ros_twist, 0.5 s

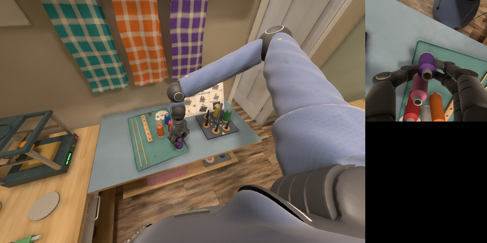R 579 -154 94, 0 -1 -100, -32 95 0, 34, tips 0 -29 176, 15 28 178, -15 28 177. Base. Camera 133 -31 764, 65 -21 -73, -31 -95 0

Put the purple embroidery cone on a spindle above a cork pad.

twist: {linear: {x: 0.009, y: -0.104, z: 0.114}, angular: {x: 0.00, y: 0.00, z: 0.00}}
gripper: {position: 0.019}
thumb: {thumb_x: 0.000, thumb_y: 0.010, thumb_z: -0.004}
index: {index_x: 0.000, index_y: -0.009, index_z: -0.004}
middle: {middle_x: 0.000, middle_y: -0.009, middle_z: -0.002}
cmd_vel: {linear: {x: 0.000, y: 0.000}, angular: {z: -0.002}}
